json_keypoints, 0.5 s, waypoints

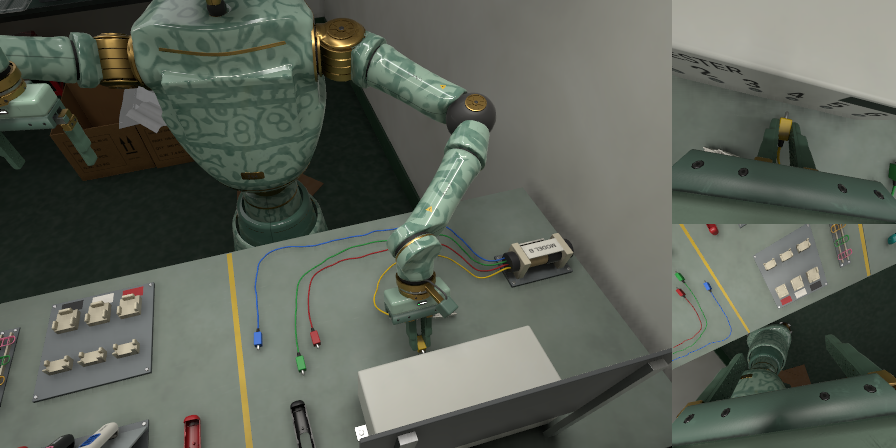R 408 -242 1183, 0 0 -100, 0 -100 0, 110. L 609 361 859, 43 9 -90, 23 -97 1, 15. Base. Camera 925 220 1614, -63 -1 -78, 3 100 -4
{"right": {"points": [408.2, -242.2, 1303.3, 408.0, -177.2, 1183.3, 408.1, -307.2, 1183.3]}, "left": {"points": [558.4, 350.1, 966.6, 613.4, 343.7, 858.7, 605.5, 377.6, 858.3]}, "base": [0.0, 0.0, 0.000]}

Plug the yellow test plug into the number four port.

{"right": {"points": [408.5, -242.2, 1303.1, 408.4, -177.2, 1183.1, 408.4, -307.2, 1183.1]}, "left": {"points": [575.3, 352.5, 964.8, 628.4, 351.8, 856.7, 624.0, 371.5, 856.3]}, "base": [0.1, -0.1, 0.000]}
